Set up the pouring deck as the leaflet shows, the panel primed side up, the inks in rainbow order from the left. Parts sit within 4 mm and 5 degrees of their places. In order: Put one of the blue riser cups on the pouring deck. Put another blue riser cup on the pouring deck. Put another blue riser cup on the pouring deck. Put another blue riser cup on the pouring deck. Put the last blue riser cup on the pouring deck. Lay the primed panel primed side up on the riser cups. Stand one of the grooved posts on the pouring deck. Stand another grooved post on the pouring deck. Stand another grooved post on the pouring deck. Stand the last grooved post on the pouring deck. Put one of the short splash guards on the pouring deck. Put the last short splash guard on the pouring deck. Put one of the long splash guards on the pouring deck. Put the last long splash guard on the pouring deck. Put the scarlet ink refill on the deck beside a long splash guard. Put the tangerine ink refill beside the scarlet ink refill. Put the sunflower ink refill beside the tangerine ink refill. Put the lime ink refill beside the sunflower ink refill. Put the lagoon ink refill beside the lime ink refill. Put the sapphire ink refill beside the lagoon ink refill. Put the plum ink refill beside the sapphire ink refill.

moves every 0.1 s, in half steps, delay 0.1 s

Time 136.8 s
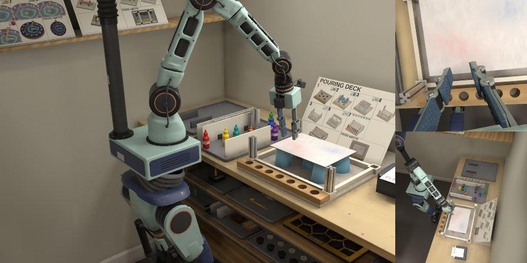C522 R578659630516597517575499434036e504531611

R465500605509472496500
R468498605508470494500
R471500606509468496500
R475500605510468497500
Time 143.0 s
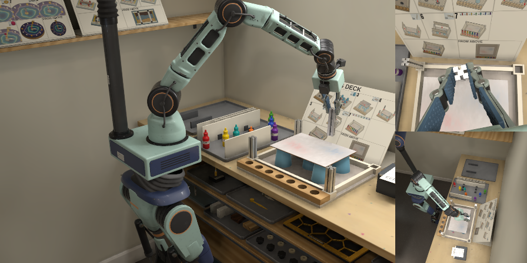C522 R626643642529587540580501440024e526545605

R585508430499522498500
R584520428500522497500
R578530433502520499500
R571550441500516497500
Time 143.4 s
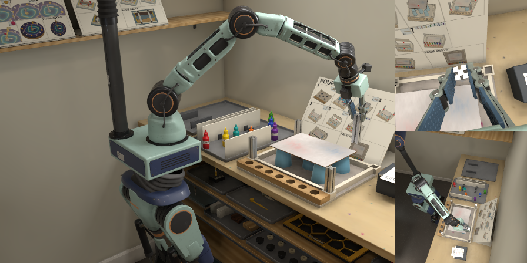C522 R644645627536587534569500427024e536555603

R557568453500512497500
R534570472500508497500
R513556491
R502532499
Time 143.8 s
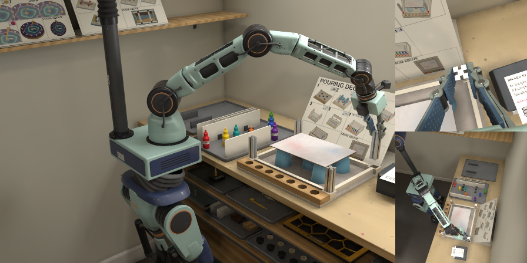C522 R656658616539587532562501421024e546568599

hold
hold
R498500501
hold
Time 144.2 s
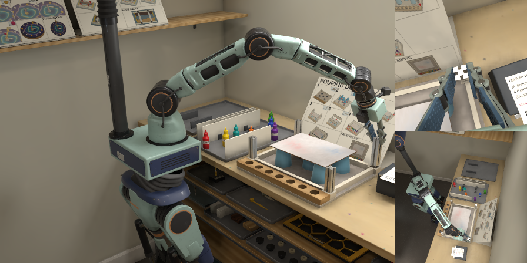C522 R657662616540586531562500421024e547570599

hold
R500502500498500501500
R501506502497498502500
R500510503
R501510502
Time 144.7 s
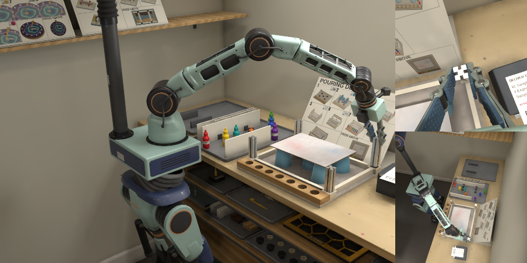C522 R657663616539587530562500422024e547571600

R500508500
R500510500
R500512500
R500512500
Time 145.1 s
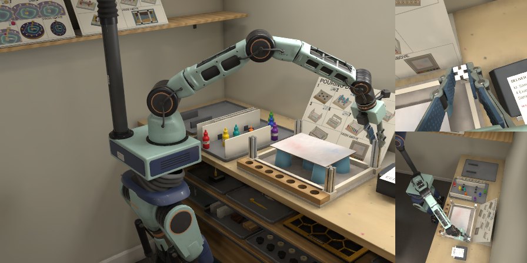C522 R657665616539587530562499422024e548572600

R500512500
R499510498
R499510498
R499510498
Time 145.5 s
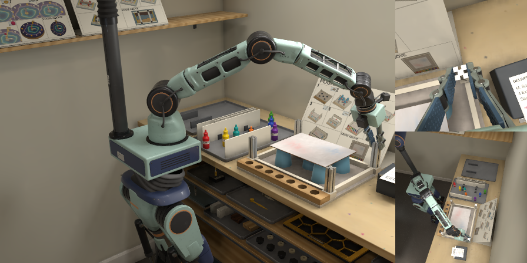C522 R657668616539587530562499422024e549573600

R500512500
R498510501
R498506501
hold
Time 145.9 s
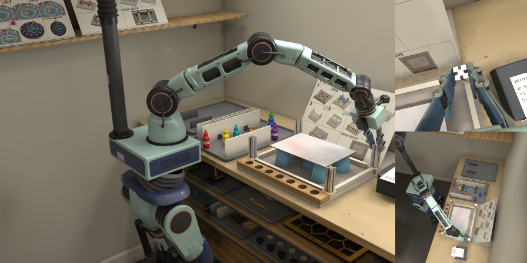C522 R657670616539587530562499422024e549574599

hold
R500500500
hold
hold
hold
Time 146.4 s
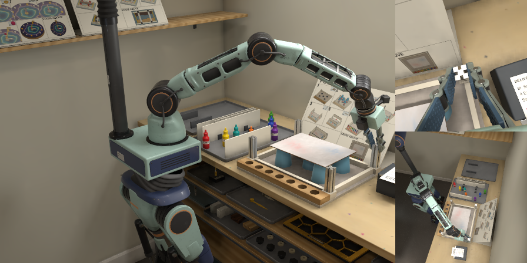C522 R657670616539587530562499422024e549574599

R500502500500500500518
hold
hold
hold
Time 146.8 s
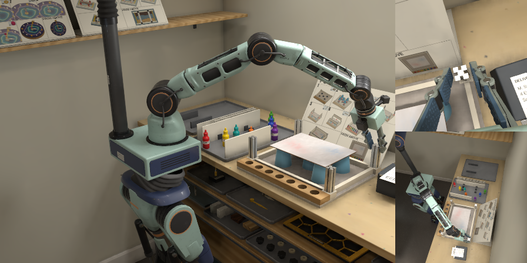C522 R657670616539587530562499422041e549574599

R500492500
R500470500
R489450505
R463442520497500502500
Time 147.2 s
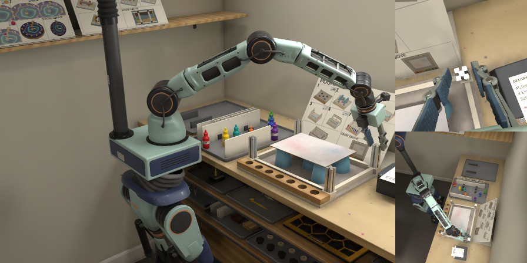C522 R657666617539587530562499422042e548573600

R436448537495500506500
R419462549496500508500
R411484551494500509500
R407494553493500510500
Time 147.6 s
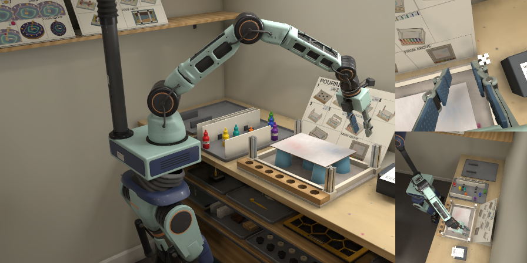C522 R642656625536589528562499422042e539558604

R404496555492502513500
R404498555492502513500
R406502554491500514500
R406502554491500514500
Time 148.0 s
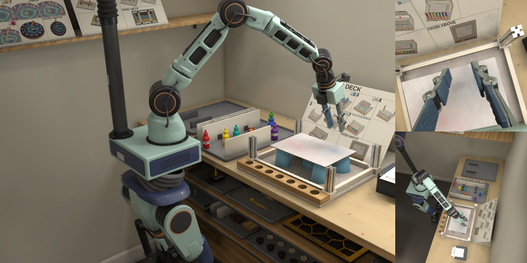C522 R622656636529593522561500421042e527546613

R404500555491500514500
R406500554491502514500
R407502553491502514500
R406502554491500514500
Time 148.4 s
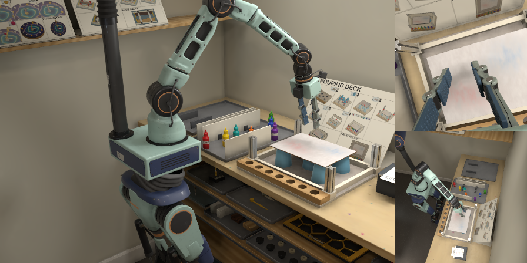C522 R603656646521596516560500420042e517539621

R403500554491500514500
R406500554491502512500
R407500553491502512500
R406502554492500513500
